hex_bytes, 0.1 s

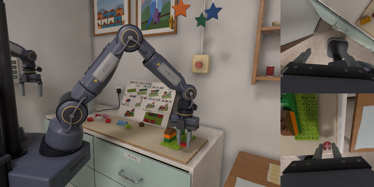R 190 341 735, 0 100 0, 81 -1 -58, 31. L -646 187 1060, 0 100 0, 98 0 -21, 110. Base. Camera 400, 0 17 99, 100 0 0

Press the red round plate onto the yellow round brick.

904788773800800820FF8805802801800800800000800800800
